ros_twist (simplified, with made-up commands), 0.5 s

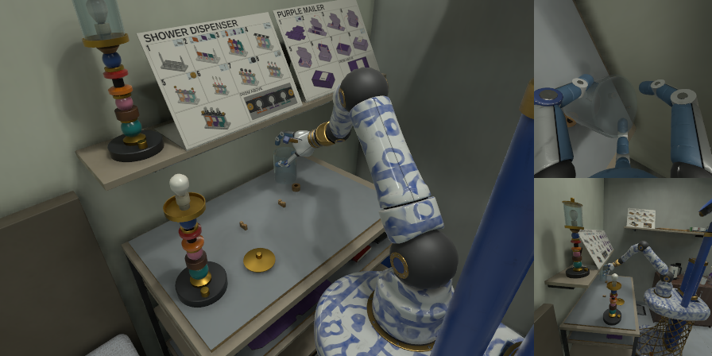R 681 -236 164, 83 15 -54, 42 -80 43, 79, tips 0 -54 147, 30 17 145, -47 27 147. Base. Camera -98 485 734, 65 -54 -54, -66 -75 -5

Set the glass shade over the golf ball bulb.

twist: {linear: {x: -0.159, y: 0.211, z: 0.097}, angular: {x: 0.01, y: -0.06, z: 0.58}}
gripper: {position: 0.064}
thumb: {thumb_x: 0.000, thumb_y: 0.000, thumb_z: 0.000}
index: {index_x: 0.000, index_y: 0.000, index_z: 0.000}
middle: {middle_x: 0.000, middle_y: 0.000, middle_z: 0.000}
cmd_vel: {linear: {x: 0.000, y: 0.000}, angular: {z: 0.000}}
